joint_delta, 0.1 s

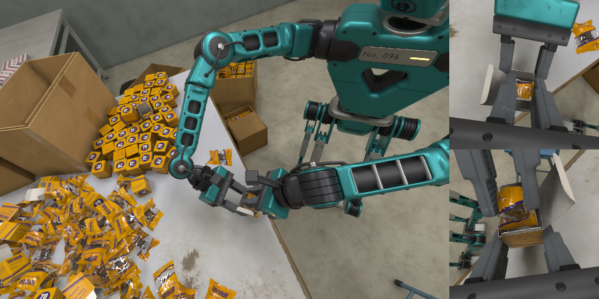R joints -66 141 25 66 8 70 -116, 528 -251 800, -4 76 -65, 100 5 0, 44. L joints 90 -13 -85 43 -71 60 -37, 526 -230 858, 3 -64 -77, -100 -4 0, 22. Torso joints 32. Camera 701 -123 1378, -45 -37 -81, -42 89 -17

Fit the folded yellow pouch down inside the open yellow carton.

R500500500500500500500496 L498505497512497495507497
